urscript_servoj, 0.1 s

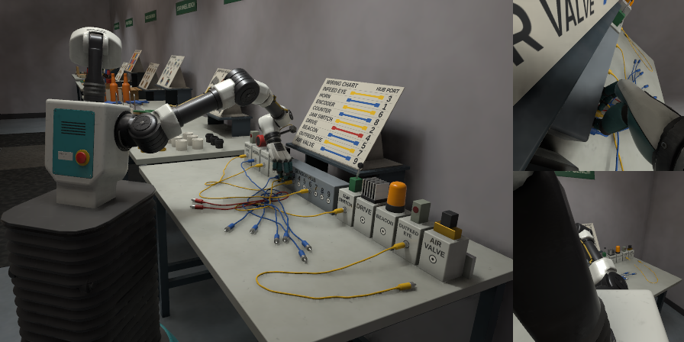R joints -36 134 69 -66 82 -44, 438 -545 53, 2 -2 -100, -78 -62 0, 20, tips 16 27 125, 25 62 125, 7 62 125, -10 43 56, -22 42 51. Torso joints 193. Base. Camera -1011 -793 522, 93 23 -29, 25 -97 3
servoj([-0.6228, 2.3432, 1.2056, -1.1509, 1.4395, -0.7738])
rq_move(203)
set_thumb([0.016, 0.027, 0.125])
set_index([0.025, 0.062, 0.125])
set_middle([0.007, 0.062, 0.125])
set_ring([-0.010, 0.043, 0.056])
set_little([-0.022, 0.042, 0.051])
set_torso([0.193])
set_base([0.000, 0.000, 0.0000])

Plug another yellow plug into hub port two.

servoj([-0.6230, 2.3420, 1.2056, -1.1519, 1.4387, -0.7740])
rq_move(201)
set_index([0.025, 0.062, 0.126])
set_middle([0.007, 0.064, 0.125])
set_ring([-0.010, 0.044, 0.056])
set_base([0.000, 0.000, -0.0001])
